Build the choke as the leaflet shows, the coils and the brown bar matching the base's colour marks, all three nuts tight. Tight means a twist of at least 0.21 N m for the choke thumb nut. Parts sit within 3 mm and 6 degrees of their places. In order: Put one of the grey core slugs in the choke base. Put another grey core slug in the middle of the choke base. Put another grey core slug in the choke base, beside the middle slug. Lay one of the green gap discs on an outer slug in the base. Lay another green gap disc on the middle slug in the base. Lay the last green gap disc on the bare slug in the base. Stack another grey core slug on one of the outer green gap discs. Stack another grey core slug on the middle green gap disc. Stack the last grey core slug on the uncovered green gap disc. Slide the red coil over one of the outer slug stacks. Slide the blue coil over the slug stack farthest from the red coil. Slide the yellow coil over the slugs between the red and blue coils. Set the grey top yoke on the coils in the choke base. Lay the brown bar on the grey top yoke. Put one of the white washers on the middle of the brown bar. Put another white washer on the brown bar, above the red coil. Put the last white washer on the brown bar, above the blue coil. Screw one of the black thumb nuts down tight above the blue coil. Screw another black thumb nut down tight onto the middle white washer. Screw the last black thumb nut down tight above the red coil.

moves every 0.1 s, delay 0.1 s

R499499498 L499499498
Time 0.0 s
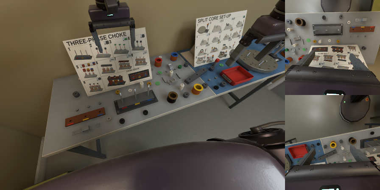C556 R587559320500600500403500476110e600491246 L475557339500600500403500477110e446491265

R499497498 L499498498
R499493499e500494503 L499494498e502496502
R499488499e500488503 L499488498e501489502
R499483498e500482503 L499483498e502484502
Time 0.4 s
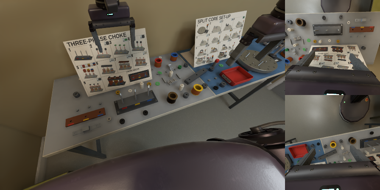C556 R587558320500600500403500477110e599492246 L475557339500600500403500477110e446492265

R499478498e499479502 L499478498e504482501
R499473498e497477502 L499473498e507480500
R499474498e497477503 L499475499e506481500
R500478499e499479503 L499479499e504482502
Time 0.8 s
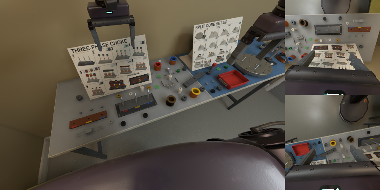C556 R587557320500600500403500476110e599491245 L475556339500600500403500476110e447492265

R500480499e500480503 L499480498e502482502
R499479499e500480503 L499480498e502481502
R499478498e499479503 L499480498e502481502
R499478498e499479503 L499479498e502481502
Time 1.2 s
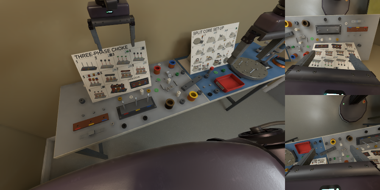C556 R587557320500600500403500476110e599491245 L475556339500600500403500477110e447492265

R499479498e500479503 L499479498e502481502
R499479499e500479503 L499479498e502481502
R499479499e499479503 L499479498e503481502
R499480498e500480503 L499480498e502481502
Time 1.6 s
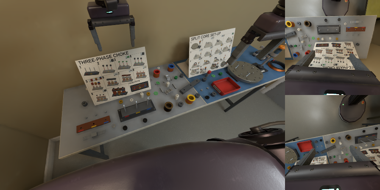C556 R587557320500600500403500476110e599491246 L475556339500600500403500477110e447492265

R499479498e500480503 L499479498e503481502
R499478498e499479503 L499479498e503481502
R499478498e499479503 L499479498e503481502
R499481498e501481503 L499482498e501482503
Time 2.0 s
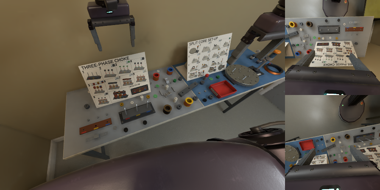C556 R587557320500600500403500476110e599491245 L475556339500600500403500477110e447492265

R499486499e503483504 L499486498e497483504
R499492499e502489504 L499492498e499490503
hold
R499498498
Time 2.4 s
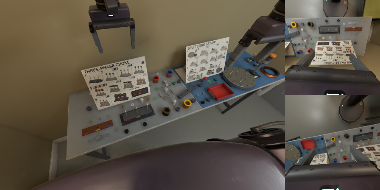C556 R587559320500600500403500476110e600491246 L475558339500600500403500477110e446491265

hold
hold
hold
R499499498
R500500498
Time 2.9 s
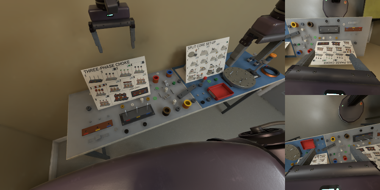C556 R587559320500600500403500477110e599491245 L475557339500600500403500477110e446491265

R502500498501501501500
R505501497501502502500
R507503496501502504500
R509504496502503505500
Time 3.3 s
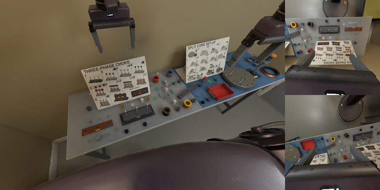C556 R589559320497600500402498478110e601492244 L475558339500600500403500477110e446491265

R511506496502503505500
R511508495502503506500
R511511495502504507500
R510514496502504508500
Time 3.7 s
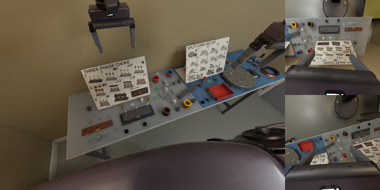C556 R594563319488599504402489483110e607497241 L475557339500600500403500477110e446491265

R509517496501503509500
R507520496501503510500e519527497
R503523498502502511500e521532498
R499526499501501511500e519532501
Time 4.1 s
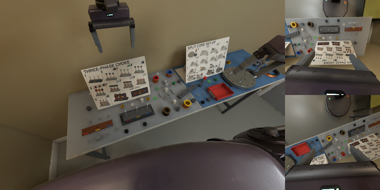C556 R597572318473596507404474487110e614508237 L475557339500600500403500477110e446491265

R495528500501500511500e517533504
R489529502501499511500e515535508
R483529505500497511500e514536512
R477529506500495510500e512536517
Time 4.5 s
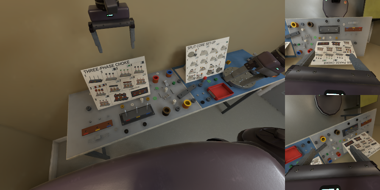C556 R595583319459591508409460487110e622523237 L475558339500600500403500477110e445491265

R472528508500494509500e509534520
R467527509500492509500e506533525
R464524509500491507500e504529527
R462521509501490505500e500525530
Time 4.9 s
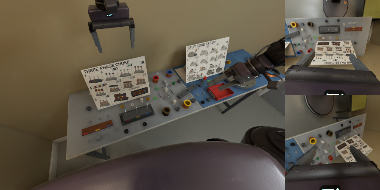C556 R583596323444583503419446478110e626538246 L475557339500600500403500477110e445491265

R460518508501488504500e499522533
R460514508502487502500e495516536
R462513508502487500500e492511536
R464510507502487498500e490506536
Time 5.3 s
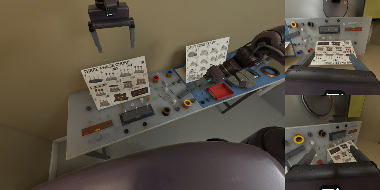C556 R564606328440580492428442461110e625547259 L475557339500600500403500477110e445491265

R468508506503487497500e489502534
R473505506504488495500e487493532 Le502501503
R478504506504488493500e486487530
R482502508505488491500e484483531
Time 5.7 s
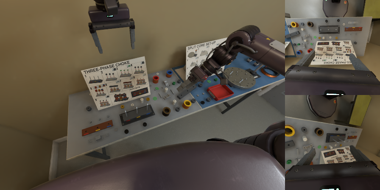C556 R553610331446582485433446448110e621549273 L475558339500600500403500476110e445491265

R488500508506489490500e484482526
R494499508506491489500e485479521
R499497509506492489500e483476519
R503496509506493489500e484474515
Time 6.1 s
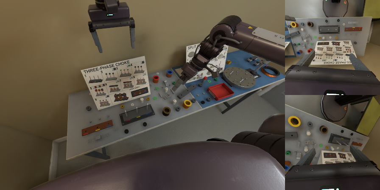C556 R547610335461591484437461433110e615540284 L475557339500600500403500477110e446491265

R507495509506495489500e485477512
R509493510506496489500e486477509
R511492510505496489500e486476507
R512490510505497490500e487478505
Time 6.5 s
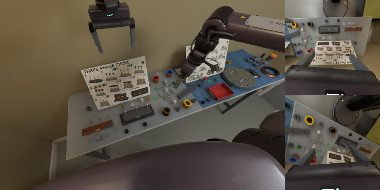C556 R551608341481598490438480424110e609529288 L476557339500600500403500477110e446491265

R512490509505498491500e489481503
R512491507505499492500e490483502
R511491506504499493500e491486501
R510492505503499495500e492488501
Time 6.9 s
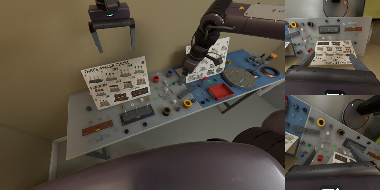C556 R556605345493600496438493422110e605521289 L476558339500600500403500477110e446491265

R508493503502500496500e494491501
R504495501502500497500e495494502
R502497500
hold
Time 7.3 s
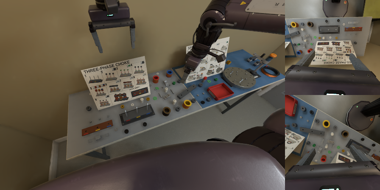C556 R560602347500600500439500421110e603517288 L476558339500600500403500477110e446491265

R499499498
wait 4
R498499497
R498498497
hold
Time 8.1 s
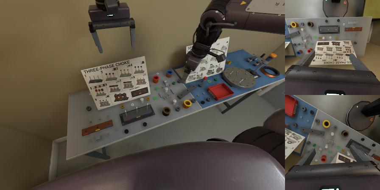C556 R560602347500600500439500421110e603517288 L476558339500600500403500477110e446491265

hold
hold
L492509498500503500460
L485519497500507500460
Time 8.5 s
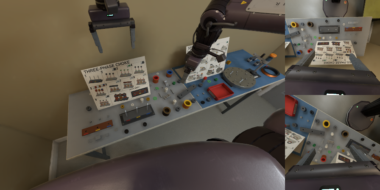C556 R560602347500600500439500421110e603517288 L476558339500600500403500477110e446491265

L476529497500511499460
R498499498 L469537497500514499500
L467541497501515500460
L469540497501515500460
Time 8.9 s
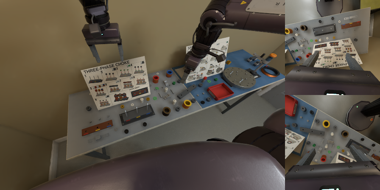C556 R560602347499600500439500421110e603517288 L466570338500600499400500492086e432494267

L470539497500515500472e474518508
L469540497500516500500e473523510
L468540497501516500500e474522508
L468540497501515500500e474525508
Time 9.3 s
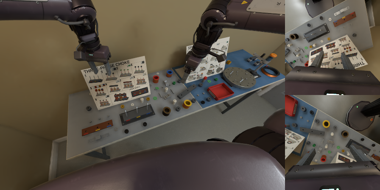C556 R560601347499600500439500421110e604517288 L451591338500600500402500520047e419501270

L468540497500515500500e474530509
L468541497500515500500e476531508
L468540497501515501500e479530506
L468540497501515501500e481530504
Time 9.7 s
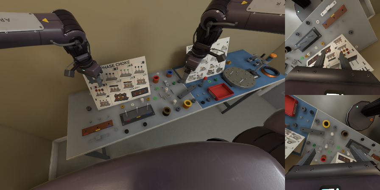C556 R560602347500600500439500421110e604517288 L437609337501600500409501542043e407513272

L469540497500515500500e482532503
L469540497500515500500e485532503
L468540497500515500500e486534502
L468540498501515500500e486536500
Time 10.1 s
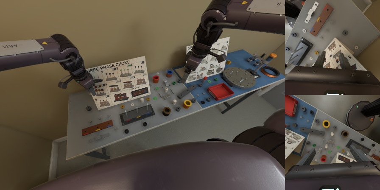C556 R560602347500600500439500421110e604517288 L425625337500600500420500560043e398526273

L468540497501515500500e491529500
L469540497501515500500e495527501
L470539498501515500500e496529501
L471538497500515500500e497531502
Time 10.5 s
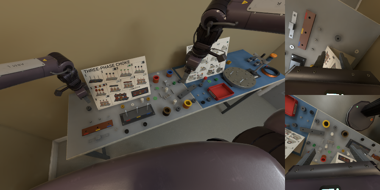C556 R560601347500600500439500421110e604517287 L409646336501600500438500579043e393539272

L477530498500512501500
L484521498501508501500
L492509498501504500500
hold
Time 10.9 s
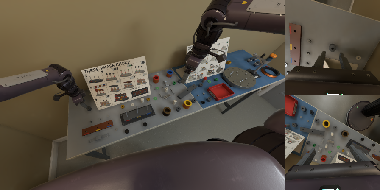C556 R560602347500600500439500421110e605517287 L400659336500600500452500588043e392549272

L500499499
hold
hold
hold
